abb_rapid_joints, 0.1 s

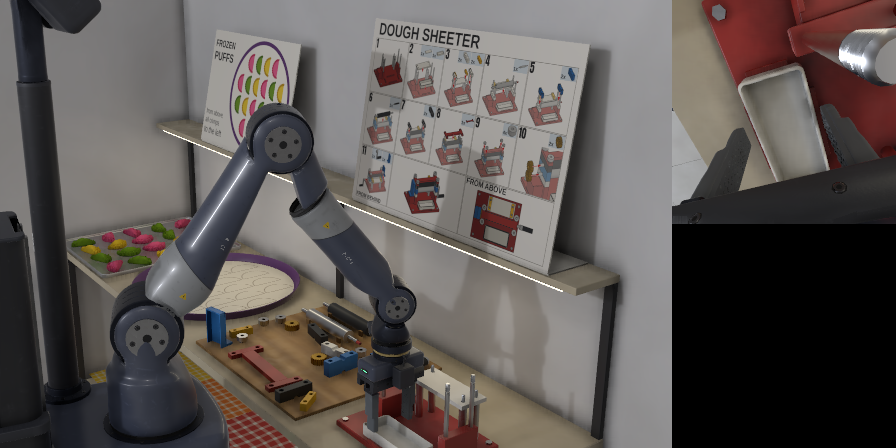R joints 14 41 100 1 38 -115, 451 -97 857, 0 0 -100, 98 18 0, 65. Torso joints 514. Base. Camera -227 -1352 1669, 40 87 -31, 91 -42 0
MoveAbsJ [14.2,41.3,100.4,0.5,38.2,-114.7], vmax, fine, tool0;
g_MoveTo 64.9;
Set_torso [514.4];
Set_base [0.0,0.0,0.0];

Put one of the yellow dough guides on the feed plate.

MoveAbsJ [13.8,36.3,101.3,0.5,42.3,-115.8], vmax, fine, tool0;
Set_base [0.0,0.1,0.0];
